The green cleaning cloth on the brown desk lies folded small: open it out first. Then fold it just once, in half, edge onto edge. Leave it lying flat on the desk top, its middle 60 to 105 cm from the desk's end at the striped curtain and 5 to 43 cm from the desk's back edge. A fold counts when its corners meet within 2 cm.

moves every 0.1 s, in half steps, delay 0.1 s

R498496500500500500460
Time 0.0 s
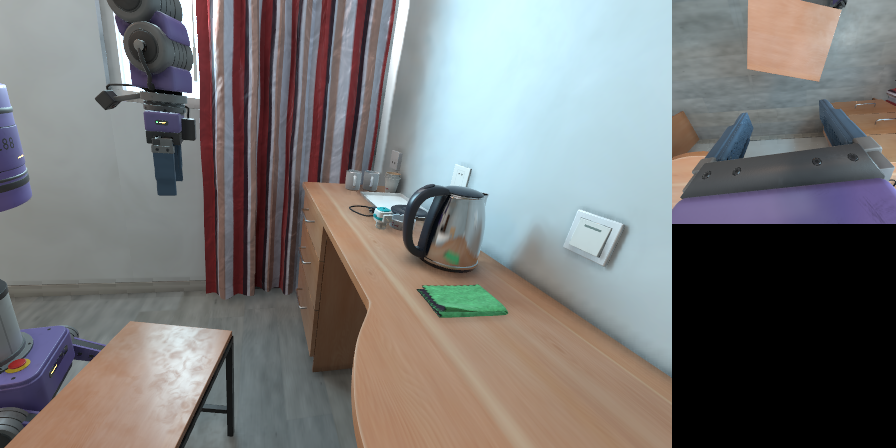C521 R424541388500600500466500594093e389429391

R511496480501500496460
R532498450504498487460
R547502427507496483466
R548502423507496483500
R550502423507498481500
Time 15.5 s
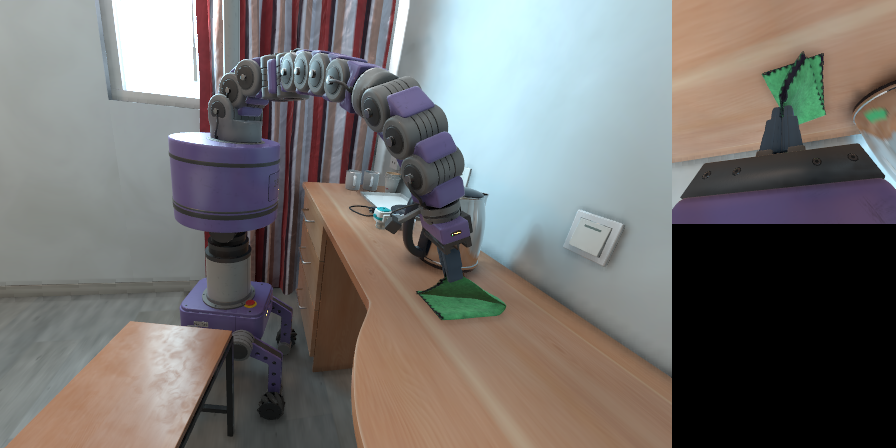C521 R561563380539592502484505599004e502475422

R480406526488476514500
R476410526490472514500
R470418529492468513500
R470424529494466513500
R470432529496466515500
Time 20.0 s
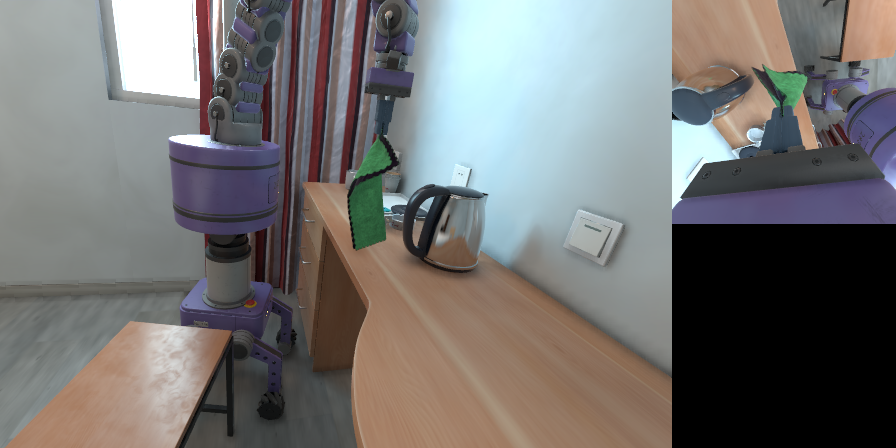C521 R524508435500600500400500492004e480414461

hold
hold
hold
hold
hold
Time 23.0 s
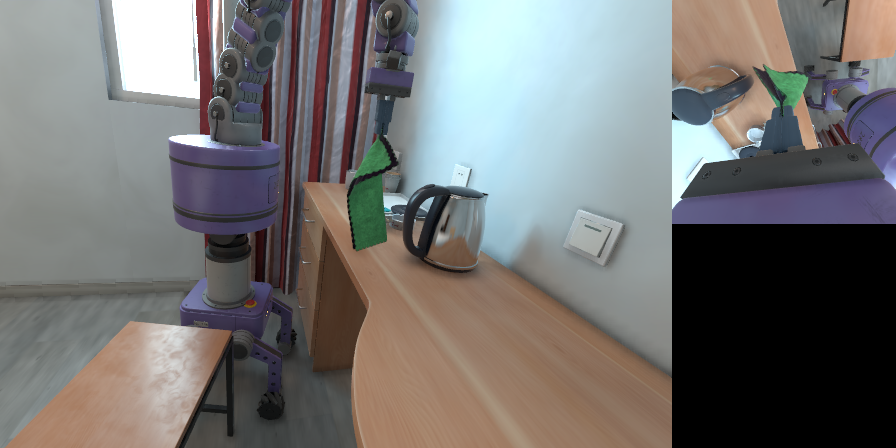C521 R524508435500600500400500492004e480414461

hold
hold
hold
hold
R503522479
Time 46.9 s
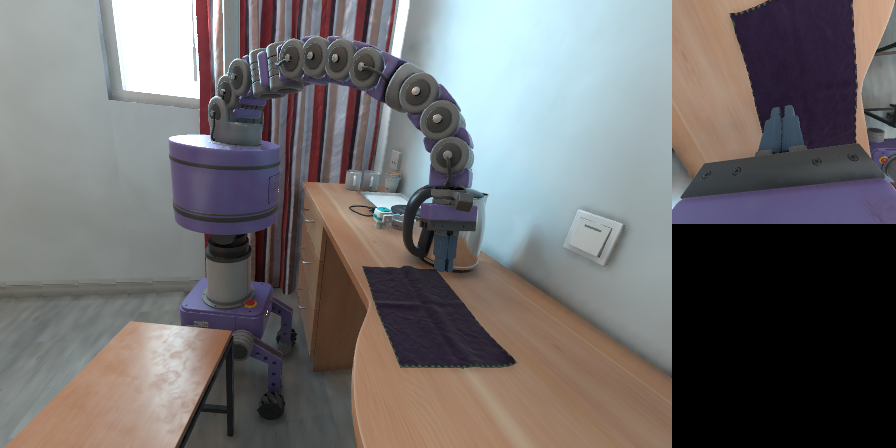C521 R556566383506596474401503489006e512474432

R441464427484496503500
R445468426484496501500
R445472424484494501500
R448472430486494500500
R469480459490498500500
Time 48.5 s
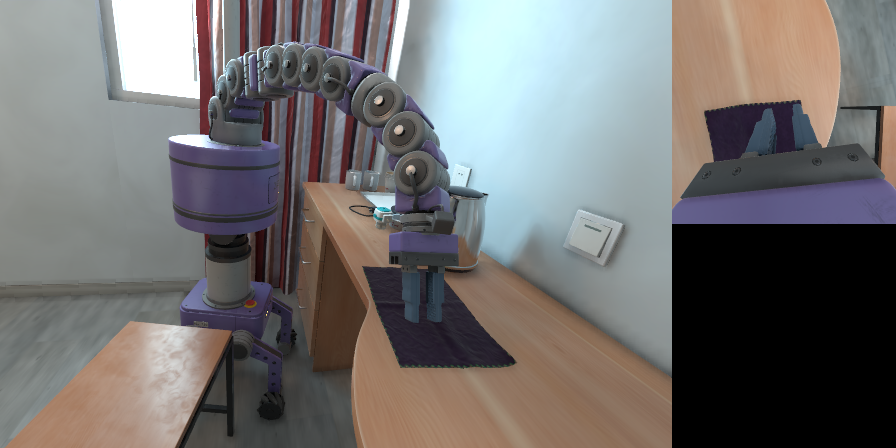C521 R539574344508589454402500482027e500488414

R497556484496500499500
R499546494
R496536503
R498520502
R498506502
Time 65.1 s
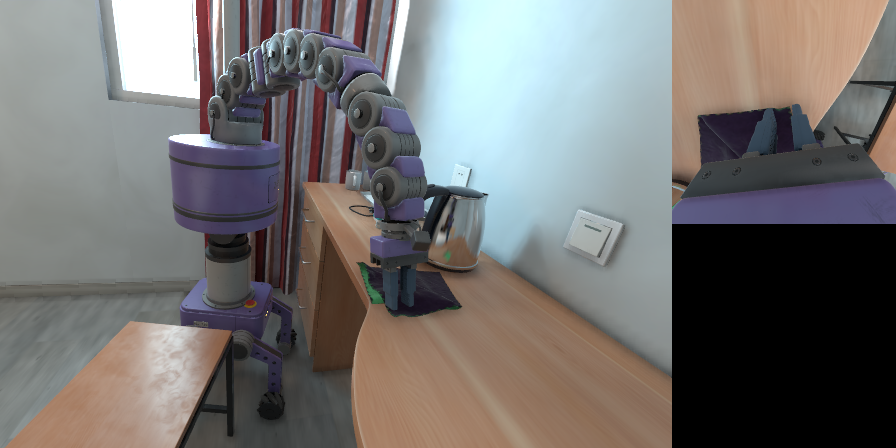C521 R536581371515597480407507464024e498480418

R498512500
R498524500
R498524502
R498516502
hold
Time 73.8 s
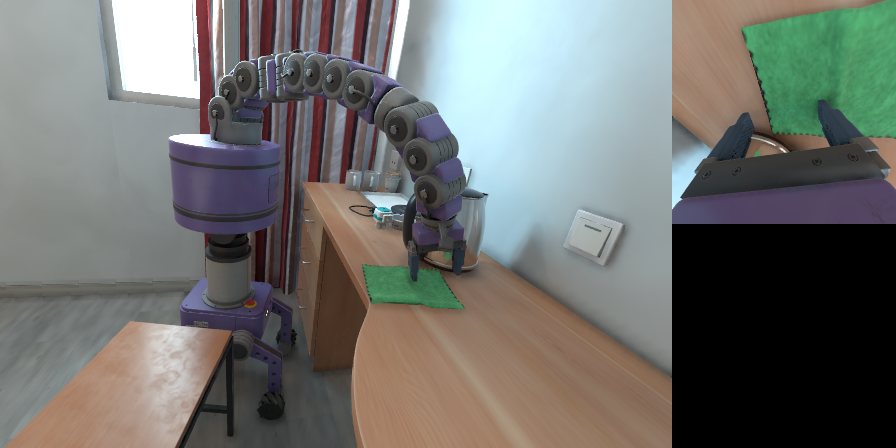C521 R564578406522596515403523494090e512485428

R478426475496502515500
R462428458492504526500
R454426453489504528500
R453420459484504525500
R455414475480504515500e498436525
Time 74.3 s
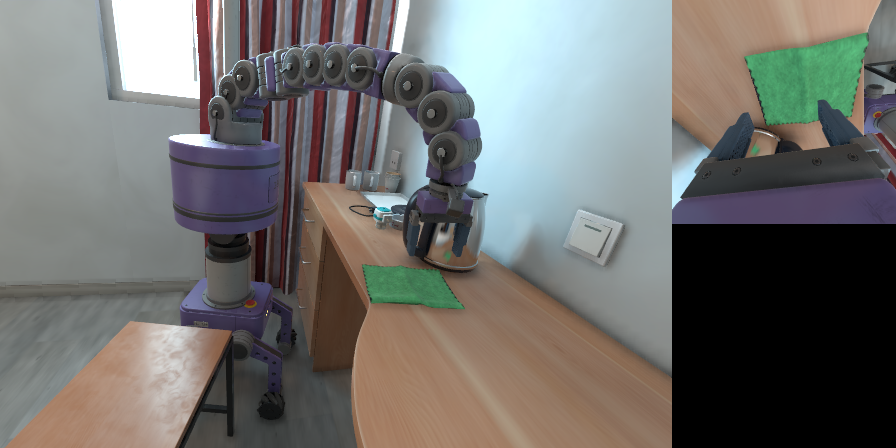C521 R554561397503600506400503496090e512473429

R462412488479504506500
R461408498478504502500
R459402497476504502500
R471428499482502501500
R489468498
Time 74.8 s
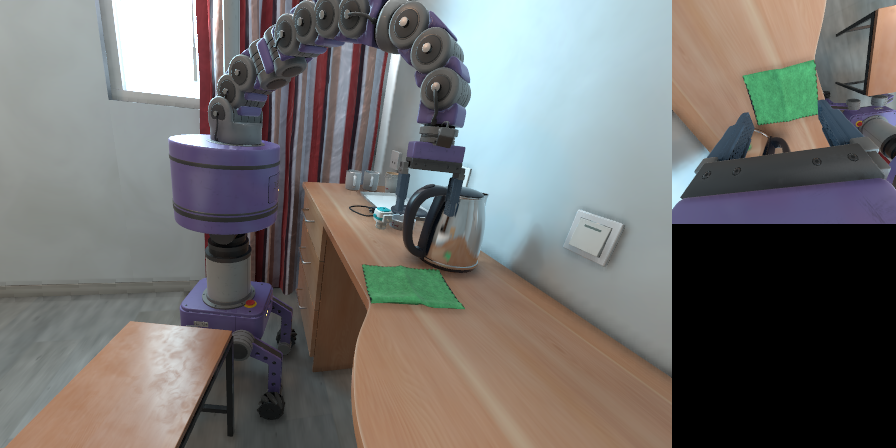C521 R545538395501599487400501499090e504448438

hold
hold
hold
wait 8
R496496503
hold
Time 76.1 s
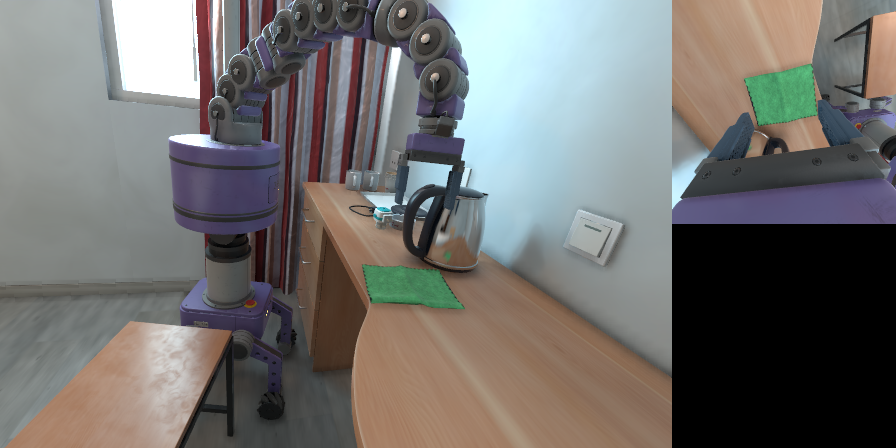C521 R545538394500599487400500499090e504448438

hold
R498496502
hold
hold
hold
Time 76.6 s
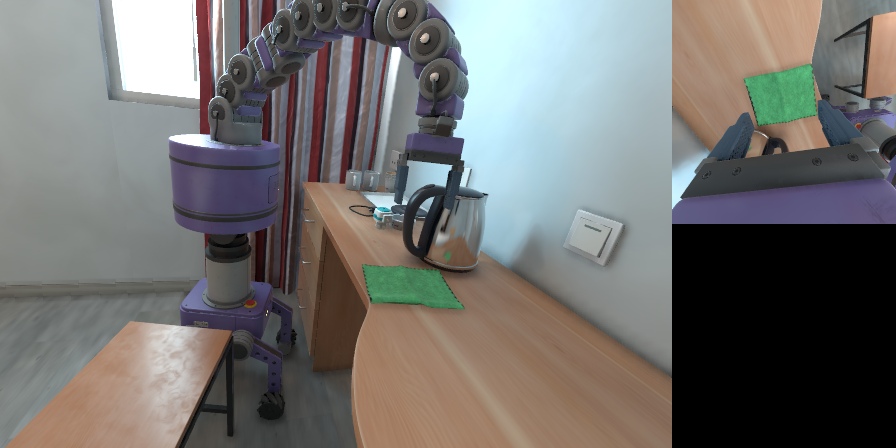C521 R545538394500599487400500499090e504448438

done
